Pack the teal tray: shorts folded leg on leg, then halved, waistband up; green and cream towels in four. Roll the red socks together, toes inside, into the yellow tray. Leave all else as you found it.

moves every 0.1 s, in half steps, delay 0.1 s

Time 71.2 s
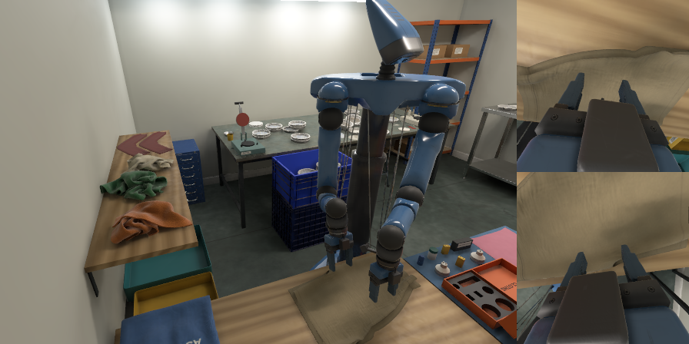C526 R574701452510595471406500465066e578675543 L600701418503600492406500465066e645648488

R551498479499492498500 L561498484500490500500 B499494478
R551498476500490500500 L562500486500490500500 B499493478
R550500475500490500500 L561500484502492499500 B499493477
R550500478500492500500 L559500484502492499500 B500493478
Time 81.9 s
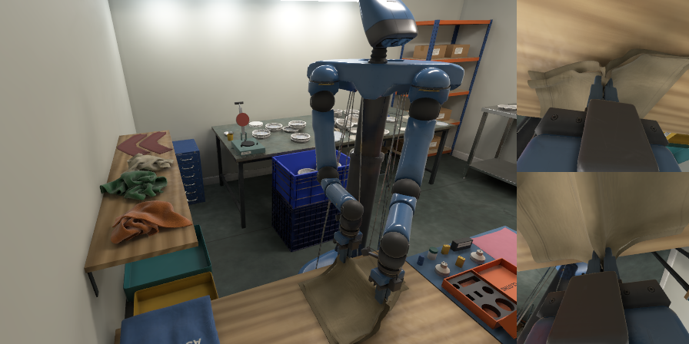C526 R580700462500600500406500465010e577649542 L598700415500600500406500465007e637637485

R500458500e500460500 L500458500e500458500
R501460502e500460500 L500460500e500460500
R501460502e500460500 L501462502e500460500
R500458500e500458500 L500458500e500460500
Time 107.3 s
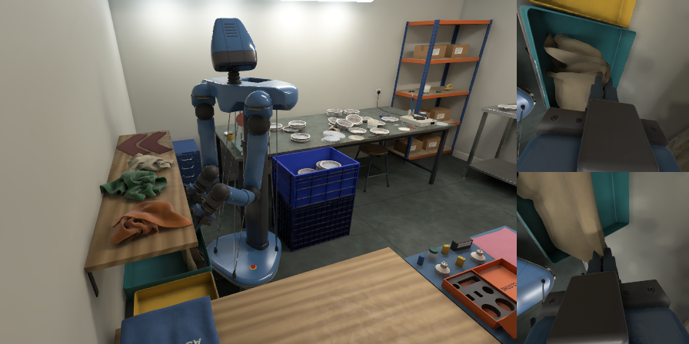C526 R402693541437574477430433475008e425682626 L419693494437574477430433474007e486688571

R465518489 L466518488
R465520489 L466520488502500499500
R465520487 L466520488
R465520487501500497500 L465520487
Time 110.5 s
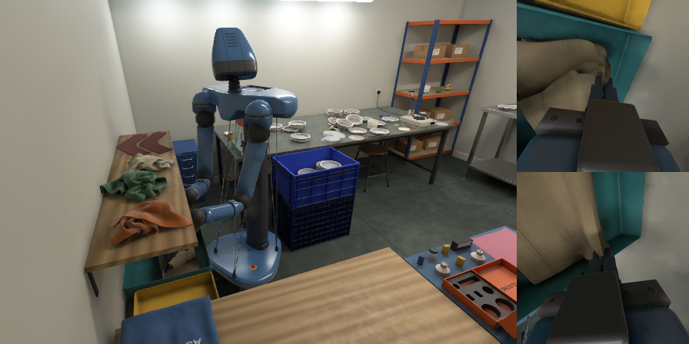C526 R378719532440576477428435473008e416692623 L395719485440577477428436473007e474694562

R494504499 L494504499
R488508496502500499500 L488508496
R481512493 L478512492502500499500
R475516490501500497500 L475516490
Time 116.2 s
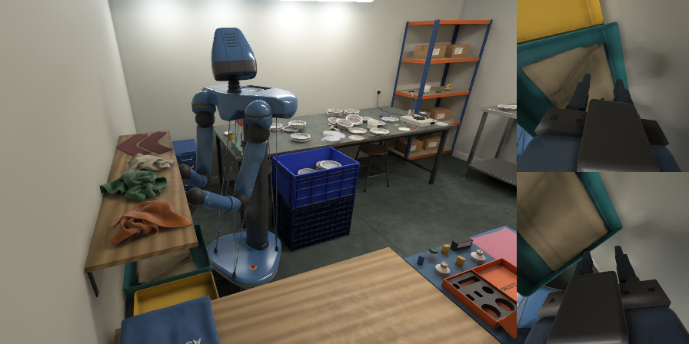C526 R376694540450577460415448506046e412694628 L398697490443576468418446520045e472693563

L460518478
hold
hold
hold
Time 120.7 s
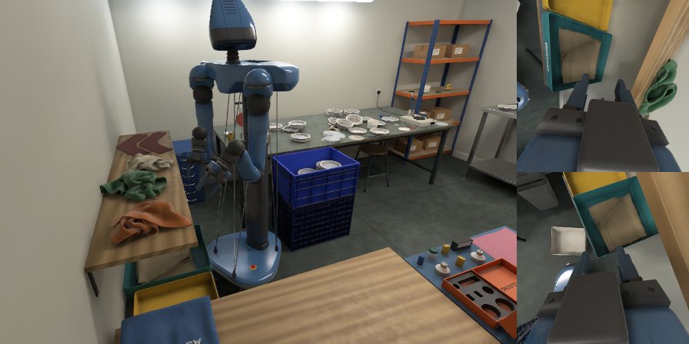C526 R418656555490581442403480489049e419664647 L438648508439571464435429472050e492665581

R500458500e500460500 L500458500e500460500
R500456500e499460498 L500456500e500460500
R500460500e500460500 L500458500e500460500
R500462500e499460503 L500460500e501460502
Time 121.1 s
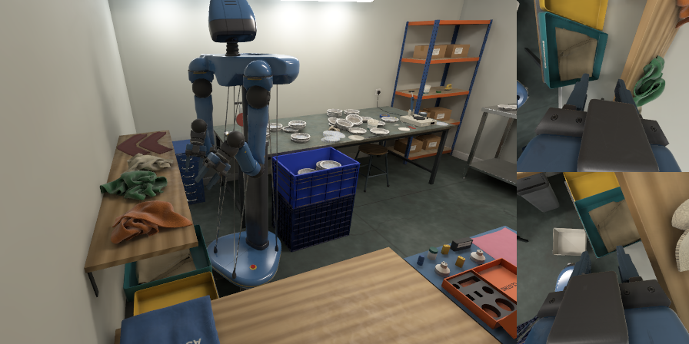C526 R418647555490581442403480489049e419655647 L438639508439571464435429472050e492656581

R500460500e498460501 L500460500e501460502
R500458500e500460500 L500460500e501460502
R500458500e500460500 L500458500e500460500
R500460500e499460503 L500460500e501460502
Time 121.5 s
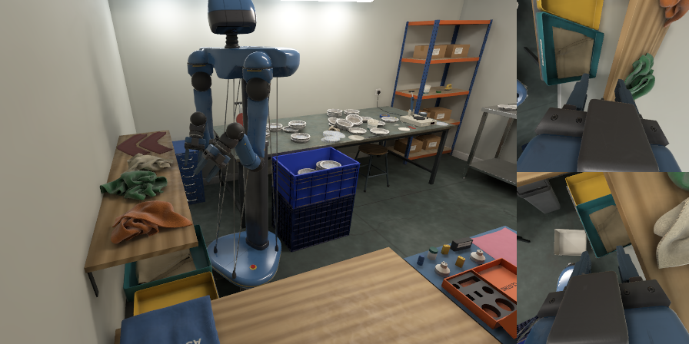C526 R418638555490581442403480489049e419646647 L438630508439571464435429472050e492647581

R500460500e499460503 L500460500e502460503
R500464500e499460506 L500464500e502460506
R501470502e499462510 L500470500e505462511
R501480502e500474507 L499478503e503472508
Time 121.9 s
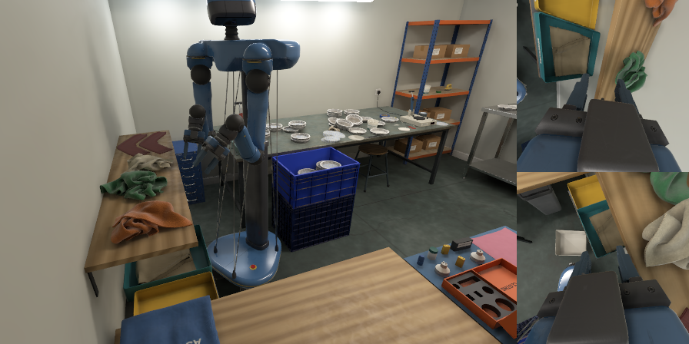C526 R418630555490581442403480489049e419637647 L438621508439570464435429472050e492638581

R500488500e499488503 L499488503e502488503
L500496500
hold
R500498500
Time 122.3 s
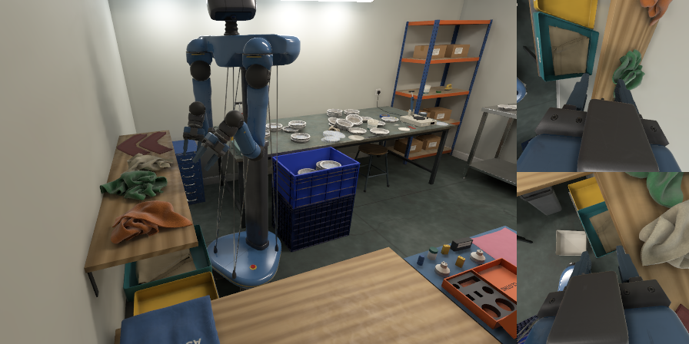C526 R418627555490581442403480489049e419633648 L438618508439571464435429472050e493634582

hold
hold
L496492500505496504500
L492486498509490506500
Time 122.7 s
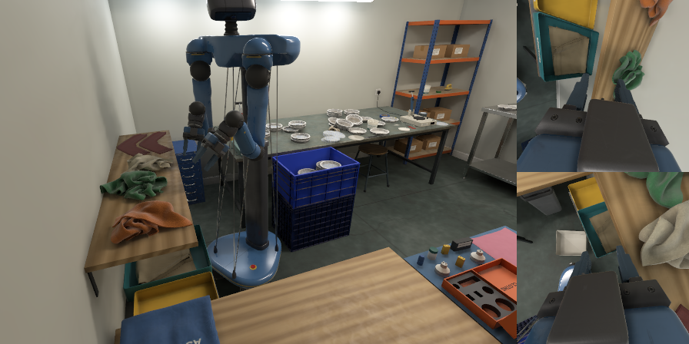C526 R418627555490581442403480489049e419633648 L438618508439571464435429472050e493634582

L485480495514484507500
L478474492518480510500
L477474491520478509500
L477476491520478509500
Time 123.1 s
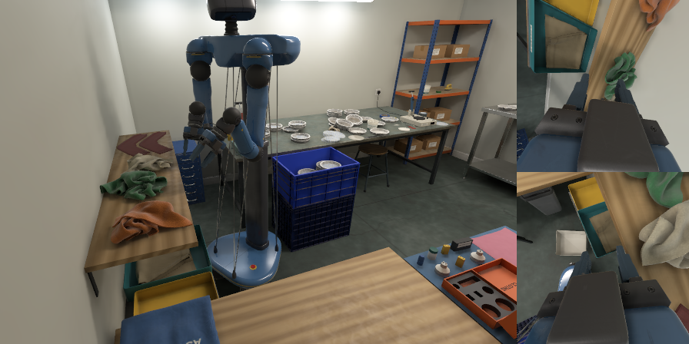C526 R418627555490581442403480489049e419633648 L435614507439570464443429458050e490633577

L476478492519476511500
L474480493519478511500
L474484493521478510500
L476488492521478510500
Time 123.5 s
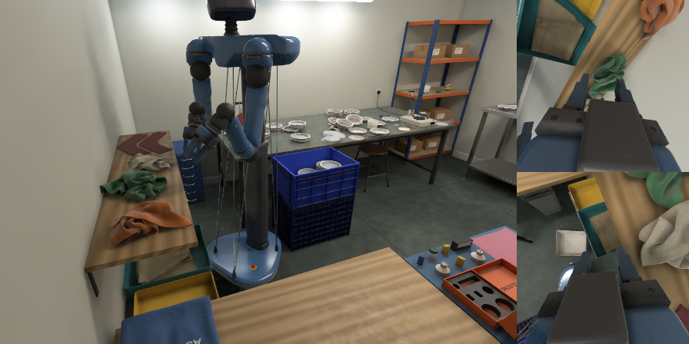C526 R418627555490581442403480489049e419633648 L429610505440571464458433439050e486631571

L473492491518478510500
L473496491518478510500
L471498492519478511500
L470498493518476510500
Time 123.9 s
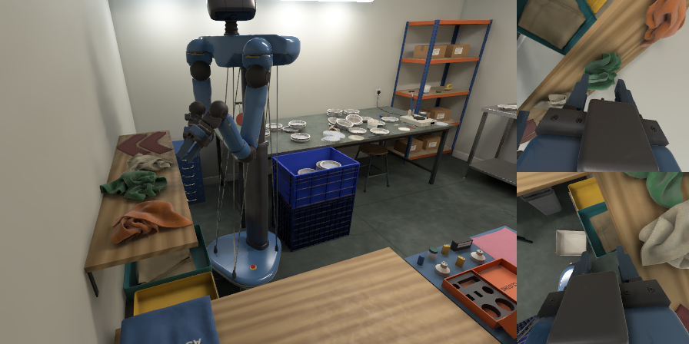C526 R418627555490581442403480489049e419633648 L423608503440572465475441423050e482629567

L468500494520476509500
L468500494520478509500
L465498494518478510500
L465498494518478510500
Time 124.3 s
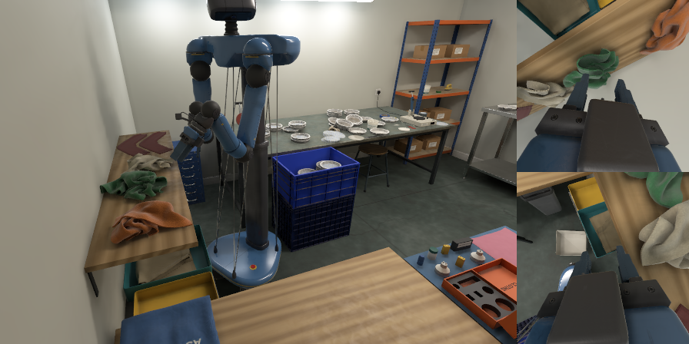C526 R418627555490581442403480489049e419633648 L416608501441573465494453412050e478627565

L465498497519478511500
L463500498521476510500
L462500496520476509500
L460498497517478508500
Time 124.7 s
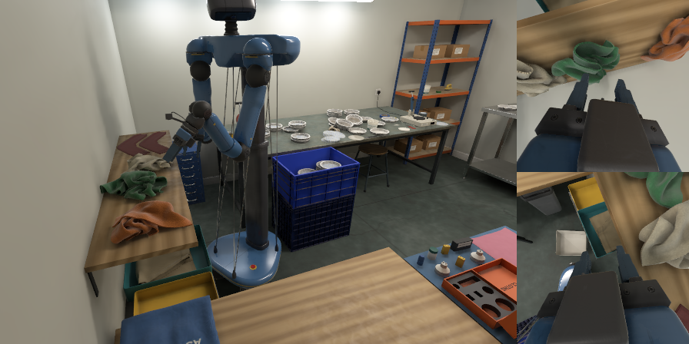C526 R418627555490581442403480489049e419633648 L408608500442574466513467407050e473625563

L468500499514482507500
L478500500510488505500
L490500499505494504500
hold
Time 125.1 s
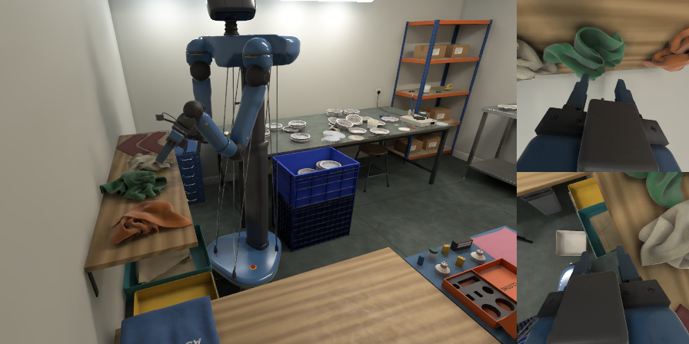C526 R418627555490581442403480489049e419633648 L401608499442574466528479406050e469623562

L501498502500500500500
hold
L500500500
R497498499500498500500
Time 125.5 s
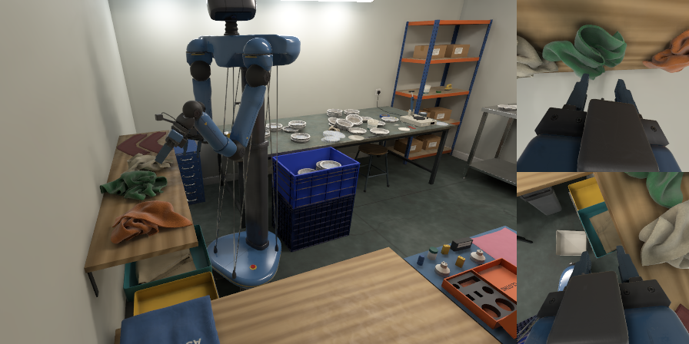C526 R418627555490581442403480489049e419633648 L401608499442574466529479406050e469623562

R492486495500494504500 L505504497501500502500
R486474490499490510500 L508508495502500503500
R479462482498486516500 L513512491502500506500
R472452478499482520500 L517516489503500508500
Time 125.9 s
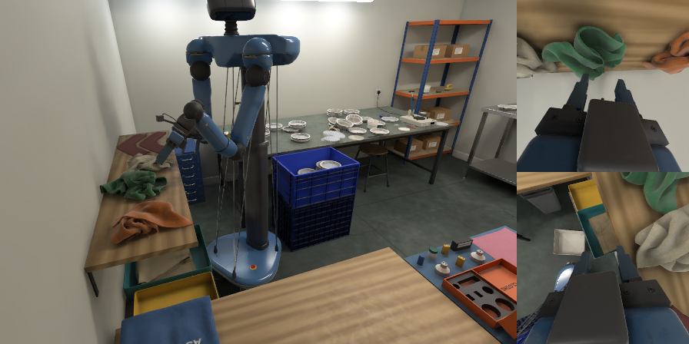C526 R416624554489580441404476485049e419632646 L402609499441574466529481406050e470624562

R467452474500480522500 L516516488503500508500
R466456472498480523500 L514518489503498508500
R464466471498480523500 L511516491503498508500
R464474471499478520500 L512516492504500507500
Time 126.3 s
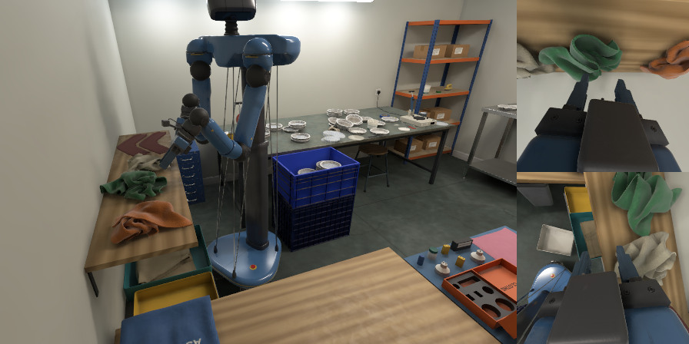C526 R410614548486577438412461471049e417629636 L405613496437571467531484406050e475626564

R464484471502478518500 L509516492504500507500
R462492470505480518500 L507516493503500508500
R463498469511480517500 L506516494502500506500
R463502469516480514500 L506516494503500505500
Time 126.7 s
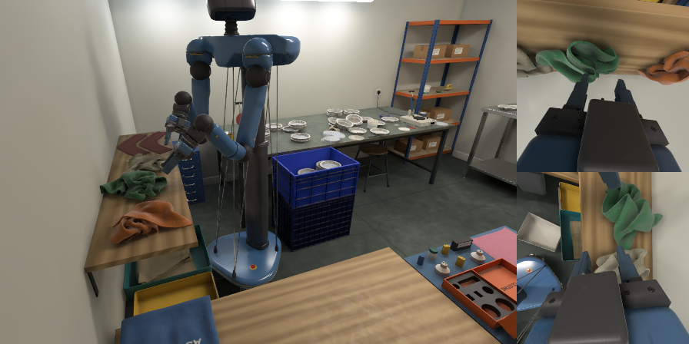C526 R401610541485576437425450457049e414626630 L407617495433568469532488406050e479627565

R461506468519480511500 L505516492504500507500
R460508467520480513500 L503516493504500507500
R458508465518480513500 L504516495503500505500
R456510464518482513500 L504514495502498506500
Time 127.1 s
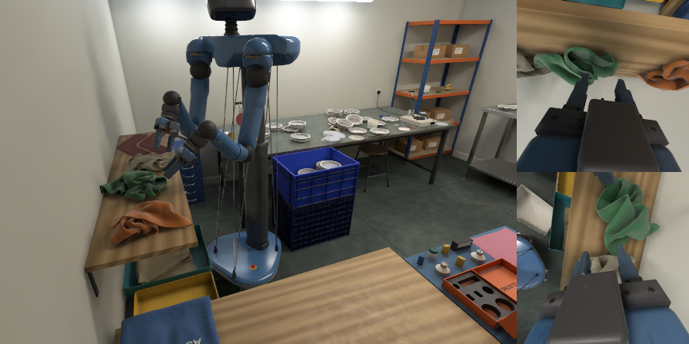C526 R393611534486583446439450439049e410621620 L408620493430565471532493406050e481628567

R455514463518482513500 L503514498503500508500
R457518463518480513500 L502514499504500507500
R466516469515484509500 L501512497
R474512478510490508500 L501508497502500503500
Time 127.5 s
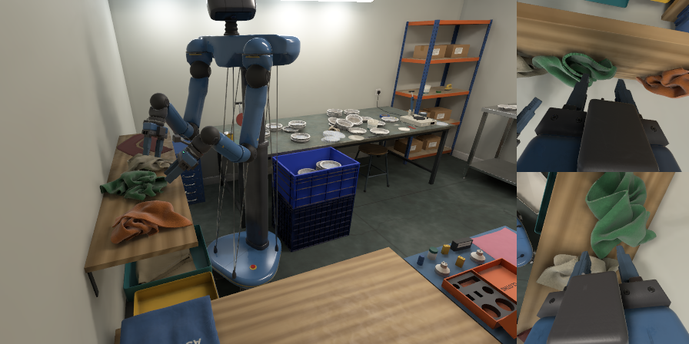C526 R383615525485588455454454424049e405614611 L409624492427563472533496406050e483629568

R486506490
R496502498501498502500
hold
hold
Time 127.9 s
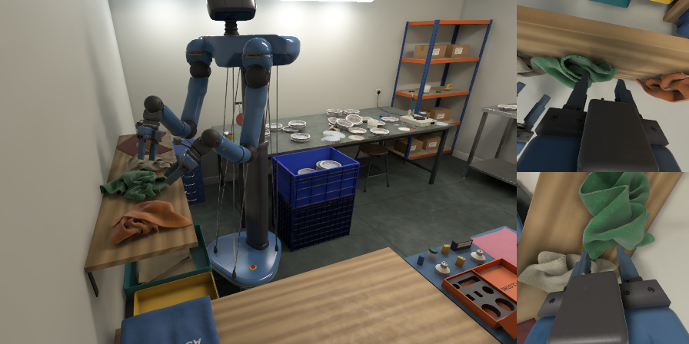C526 R379617522484590459459456420049e403611609 L409625492426562473533498406050e483630569

hold
hold
R501502502502500499500 L499502498500504500500
R501506502506500498496 L498504497500510500496
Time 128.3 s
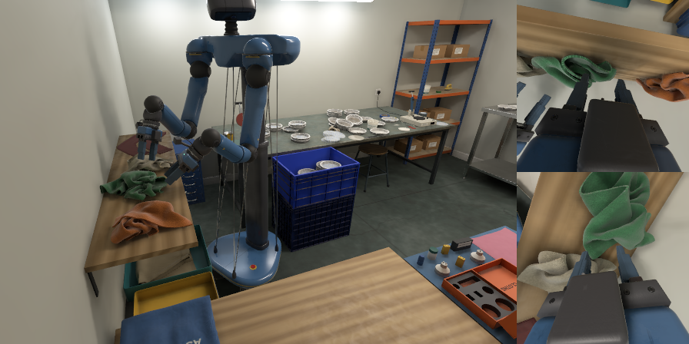C526 R379617522484590459459456420049e403611609 L409625492426562473532498405050e483630569

R501510502509500496500 L496506493500514500500
R501514502511500495493 L495508492500518500494
R498518501511502495500 L495510492503520501500
R498520501512502497500 L493510493503520501500
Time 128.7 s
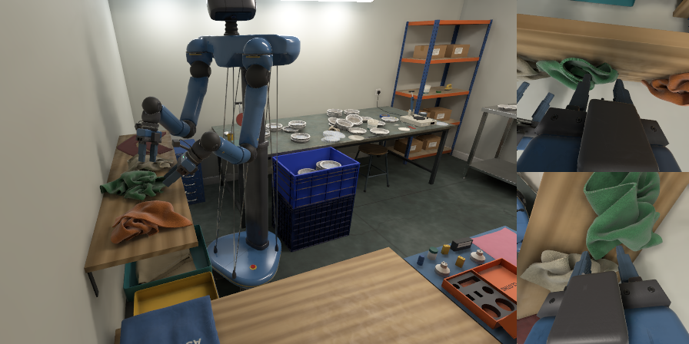C526 R380619523487593466458464417043e403610607 L408627490423562482521498402044e483628565

R499518503512500497497 L490510495500520500500
R499518503513500494495 L489510498500520500496
R499522503513500494500 L487510499502518499500
R498524501514500496500 L487512499502512499500
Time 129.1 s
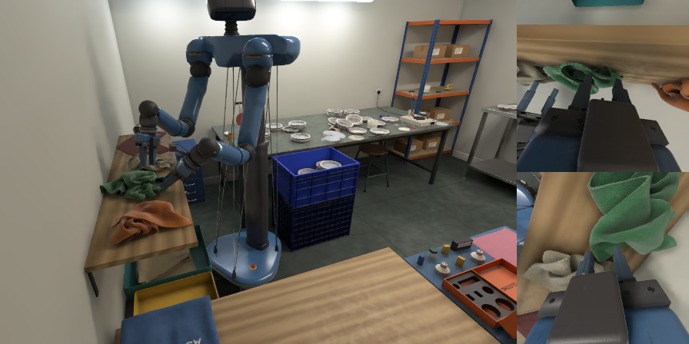C526 R379624523490596476457474414037e402608605 L405629489421562495505499400040e481626560

R498526501514500496500 L484512498500506500500
R498528501513500494500 L483512499
R499528503513500494500 L482512502
R498524501511500495500 L483512504
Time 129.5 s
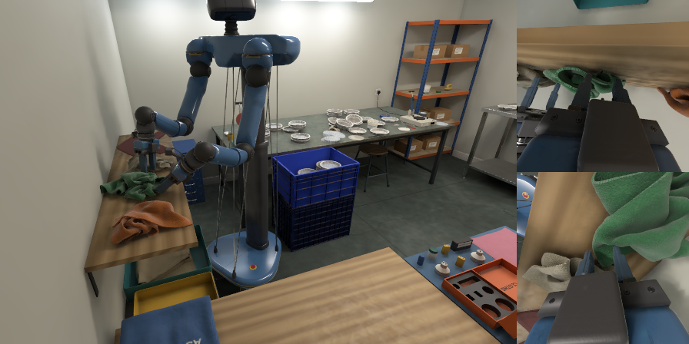C526 R379630523494599486456485412037e401605602 L402632489421562499501500400040e480624557

R500520500507500496500 L485510503
R501516502505500497500 L489504502
L496502500
hold
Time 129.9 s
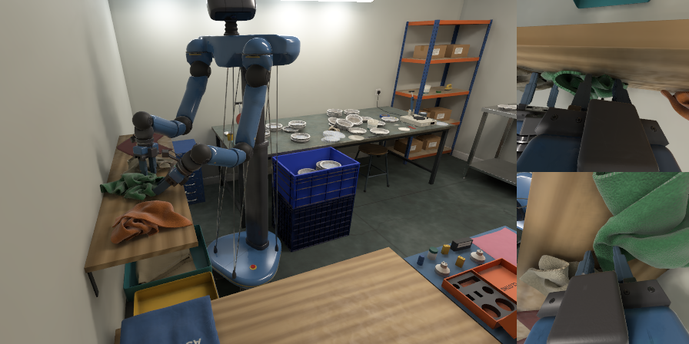C526 R379635523496600492456491411037e400603601 L399634489421562499501500400040e478624558

hold
R500500500
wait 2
L503498501500500500490
L507498500500500500490
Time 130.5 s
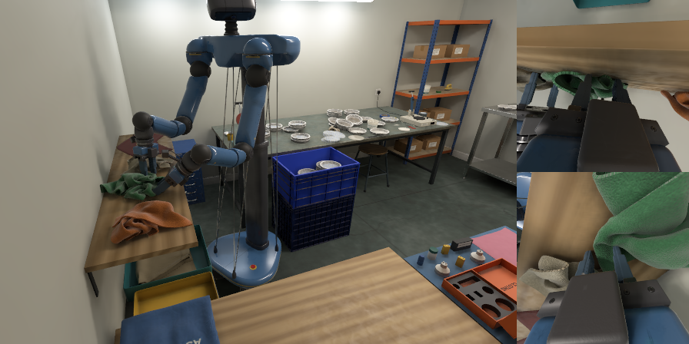C526 R379635523496600492456491411037e400603601 L399634489421562499501500400040e478624557

L506500501500500500490
hold
hold
L500498500500500500496
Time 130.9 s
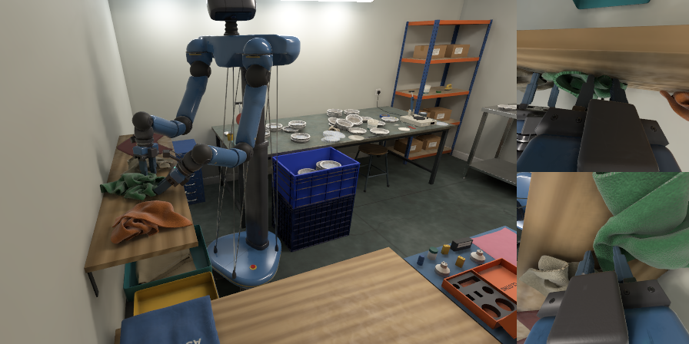C526 R379635523496600492456491411037e400603601 L400634489421562499501500400030e479624558

hold
hold
L501500502
L501500502500500500492
hold
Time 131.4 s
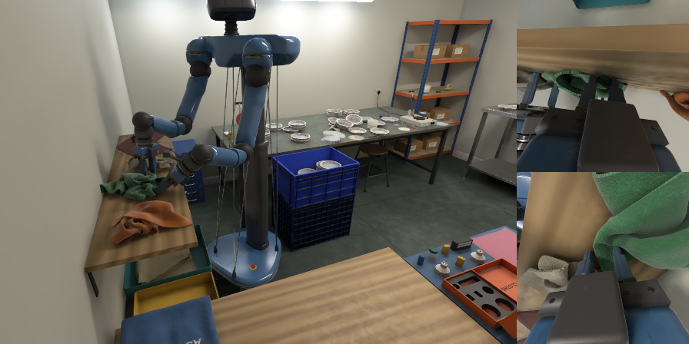C526 R379635523496600492456491411037e400603601 L400634489421562499501500400026e479624558

hold
hold
L500500500500500500493
hold
L500498500500500500493
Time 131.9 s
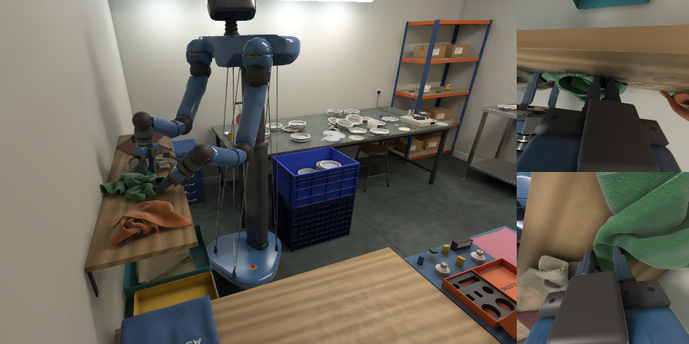C526 R379635523496600492456491411037e400603601 L400634489421562499501500400013e479624558

L500498500500500500493
L500500500500500500503
L500500500500500500495
hold
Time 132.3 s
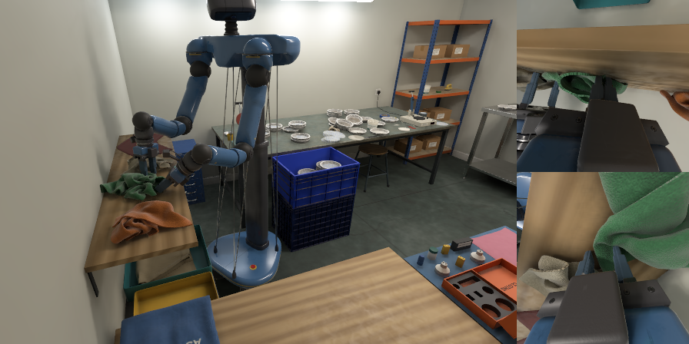C526 R379635523496600492456491411037e400603601 L400634489421562499501500400006e479624558

hold
hold
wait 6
R498504501
R495510503
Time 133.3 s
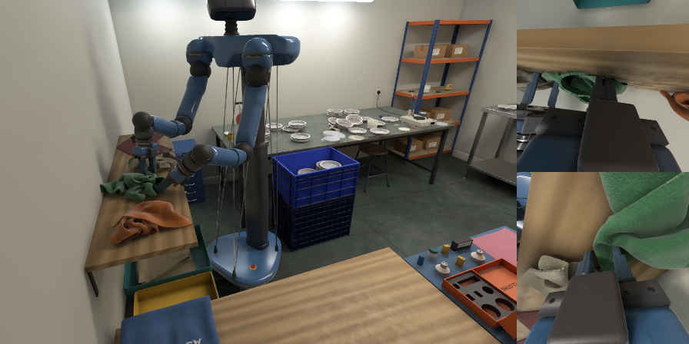C526 R379635523496600492456491411037e400603601 L400634489421562499501500400004e479624558

R493512504
R497504502
hold
R501500502
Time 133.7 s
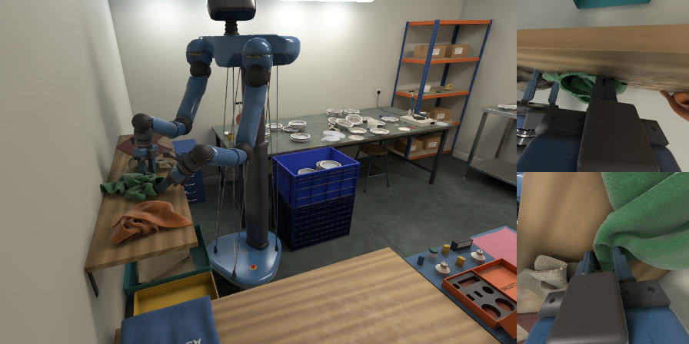C526 R378636523496600492456491411037e399604602 L400634489421562499501500400004e479624558

R501504502
R500504500
hold
hold
R500504500502500499494 L500500500
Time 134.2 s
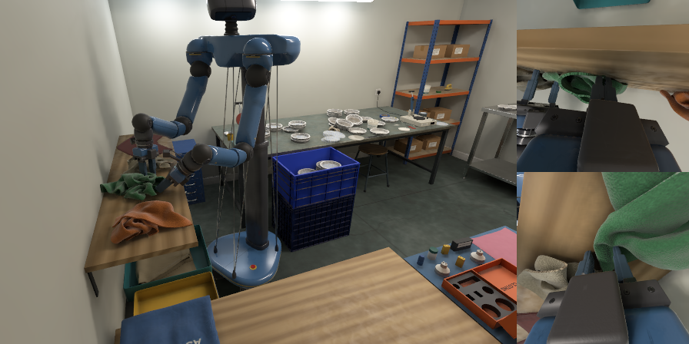C526 R378637524496600492456491411037e399604602 L400634489421562499501500400004e479624558

hold
R500506500500500500500
hold
R500506500500500500495
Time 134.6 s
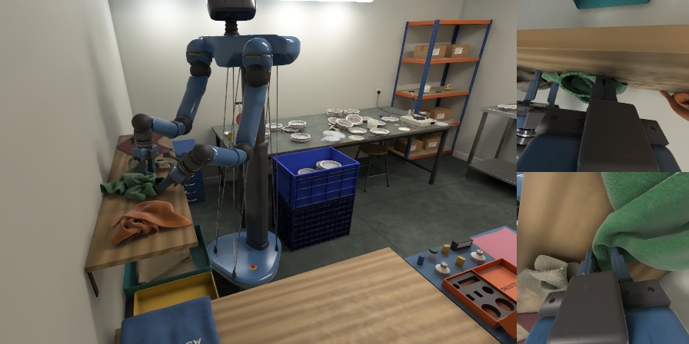C526 R378637523496600492456491411032e399603601 L400634489421562499501500400004e479624558

R500504500
R500504500500500500497
R500504500500500500490
R501504502502500499496
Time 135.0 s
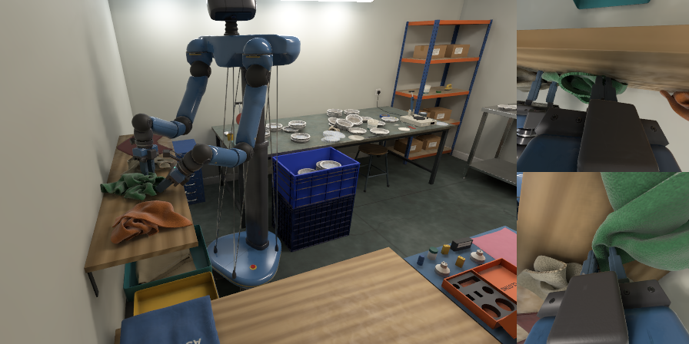C526 R378637523496600492456491411024e399604602 L400634489421562499501500400004e479624558

R501506502502500499504
R501506502500500500497
hold
R500506500502500499500
